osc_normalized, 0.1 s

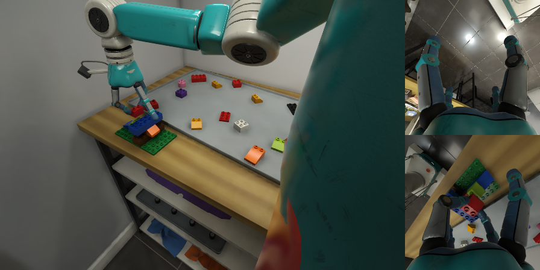R 521 -359 89, 0 1 -100, -3 -100 -1, 25, tips 0 -17 122, 76 0 121, 0 21 122, -80 0 120. L 99 518 185, 0 0 -100, 0 -100 0, 126, tips 0 73 123, 73 0 123, 0 -73 123, -73 0 123. Base. Head -58 40. Camera 121 -72 375, 41 -65 -64, -85 -53 0

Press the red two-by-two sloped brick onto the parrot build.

[-0.002, 0.002, -0.008, -0.004, 0.006, 0.000, 0.84, 0.000, 0.000, 0.000, 0.000, 0.000, 0.000, 0.000, 0.000, 0.000, 0.000, 0.000, 0.000, 0.000, 0.000, 0.000, 0.000, 0.000, 0.000, -1.00, 0.000, 0.000, 0.000, 0.000, 0.000, 0.000, 0.000, 0.000, 0.000, 0.000, 0.000, 0.000, 0.000, 0.000, 0.000, 0.000, 0.000]
